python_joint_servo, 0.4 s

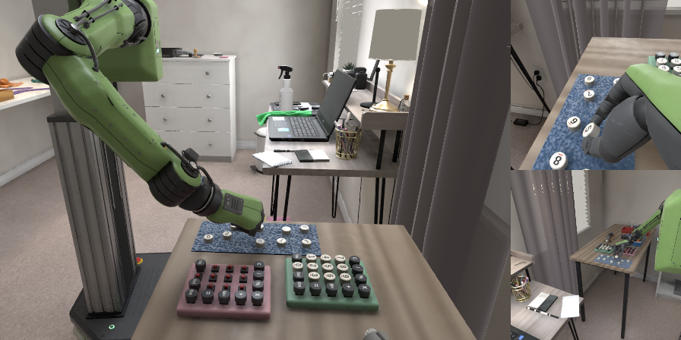R joints -46 82 82 28 114, 368 -470 40, 12 58 -81, 98 -20 0, 7, tips 15 31 124, 15 62 125, 6 44 65, -10 42 57. Torso joints 667. Base. Camera 336 -1141 434, 7 93 -37, 100 -7 1
arm.servo_j([-0.809, 1.433, 1.434, 0.488, 1.992])
arm.gripper.move(0.007)
arm.move_thumb(0.015, 0.031, 0.124)
arm.move_index(0.015, 0.062, 0.125)
arm.move_middle(0.006, 0.044, 0.065)
arm.move_ring(-0.010, 0.042, 0.057)
torso.move(0.667)
base.move(0.000, 0.000, 0.000)

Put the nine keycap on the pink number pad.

arm.servo_j([-0.808, 1.436, 1.435, 0.488, 1.995])
arm.gripper.move(0.000)
arm.move_thumb(0.016, 0.039, 0.122)
arm.move_index(0.016, 0.055, 0.123)
arm.move_ring(-0.010, 0.041, 0.058)
torso.move(0.644)
